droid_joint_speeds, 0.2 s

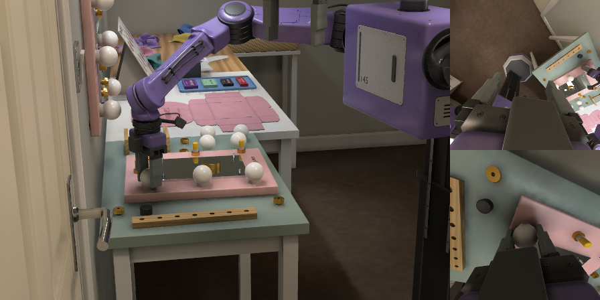R joints 98 35 55 72 -52 -75 32, 600 -267 51, 1 0 -100, 33 -94 1, 47. L joints 154 40 59 98 94 123 -146, 421 180 454, 0 0 -100, 46 -89 0, 94. Torso joints 765. Base. Camera 968 1363 662, -31 -90 -31, -94 33 -2

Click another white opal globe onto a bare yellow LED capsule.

[-0.02, -0.02, 0.00, -0.05, 0.03, -0.02, -0.02, 0.35, -0.01, -0.02, 0.00, -0.02, 0.00, 0.00, 0.00, 0.00, 0.000, 0.000, 0.000, 0.00]
